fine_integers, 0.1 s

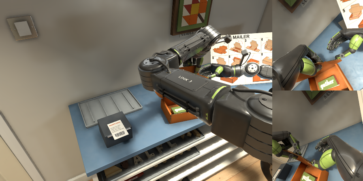R 516 -112 147, 7 96 -26, 100 -8 -3, 35, tips 15 22 124, 21 72 126, 3 72 126, -12 72 122, -27 75 109. L 508 -41 186, -11 1 -99, -98 19 11, 0, tips 15 -37 124, 24 -49 125, 6 -49 123, -10 -41 61, -21 -39 55. Base. Camera -57 514 620, 75 -33 -58, -42 -91 -4
51624,-11159,14740,-14815,-13305,-10983,3502,1490,2223,12393,2104,7241,12577,342,7210,12551,-1220,7249,12166,-2734,7467,10874,50805,-4141,18566,19500,-23581,-1219,0,1451,-3685,12405,2376,-4874,12513,561,-4897,12277,-970,-4116,6145,-2098,-3911,5453,0,0,0

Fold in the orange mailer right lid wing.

49945,-9758,14704,-14783,-13303,-10961,3687,1503,1975,12421,2107,7236,12579,345,7227,12556,-1220,7233,12176,-2733,7471,10871,50872,-4126,18588,19535,-23571,-1193,43,1932,-7213,10599,1759,-3130,11603,509,-3870,11618,-970,-4116,5845,-2098,-4010,5253,-2,4,0
